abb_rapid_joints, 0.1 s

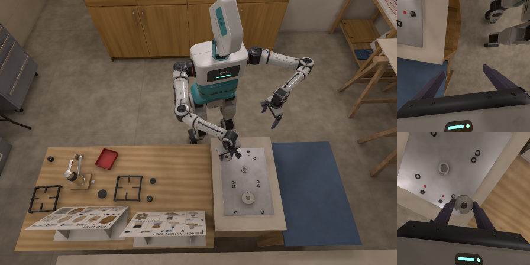R joints 90 15 -84 60 87 -95 37, 580 -102 978, 1 1 -100, 14 -99 -1, 57. L joints 94 59 -89 117 94 -93 -26, 397 249 979, 0 0 -100, -100 -9 0, 120. Torso joints 385. Base. Camera 1038 -374 2258, -46 11 -88, 25 97 -2
T_ROB_R: MoveAbsJ [89.6,14.6,-83.6,59.6,86.7,-94.8,36.6], vmax, fine, tool0;
T_ROB_R: g_MoveTo 56.5;
T_ROB_L: MoveAbsJ [93.6,58.6,-89.0,117.4,93.7,-92.9,-26.0], vmax, fine, tool0;
T_ROB_L: g_MoveTo 120.5;
Set_torso [384.8];
Set_base [0.0,0.0,0.0];

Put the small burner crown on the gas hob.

T_ROB_R: MoveAbsJ [89.7,13.7,-83.9,58.4,86.5,-95.1,36.4], vmax, fine, tool0;
T_ROB_R: g_MoveTo 46.5;
T_ROB_L: MoveAbsJ [93.5,58.6,-89.0,117.2,93.6,-92.9,-26.2], vmax, fine, tool0;
Set_base [30.5,0.9,3.7];
